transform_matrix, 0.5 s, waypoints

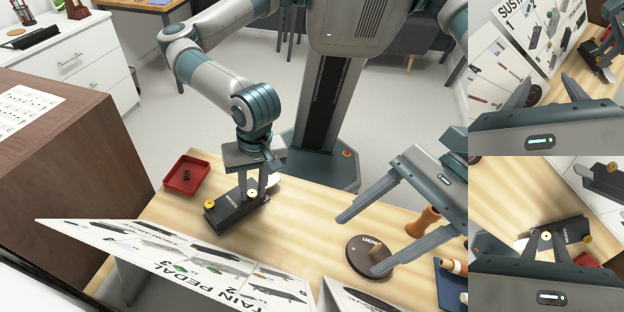R 679 -207 69, 0 0 -100, 44 -90 0, 33. L 812 1 183, 36 -54 -76, -83 -56 1, 80. Base. Camera 1035 -145 590, -65 -19 -73, -25 97 -3
right matrix: 0.898 0.439 -0.005 0.679 0.439 -0.898 0.001 -0.207 -0.004 -0.003 -1.000 0.069; gripper: 0.033
left matrix: 0.430 -0.830 0.355 0.812 -0.633 -0.558 -0.537 0.001 0.644 0.006 -0.765 0.183; gripper: 0.080
base: 0.000 0.000 0.000

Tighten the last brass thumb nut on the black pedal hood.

right matrix: -0.127 0.992 -0.004 0.679 0.992 0.127 -0.004 -0.208 -0.004 -0.005 -1.000 0.068
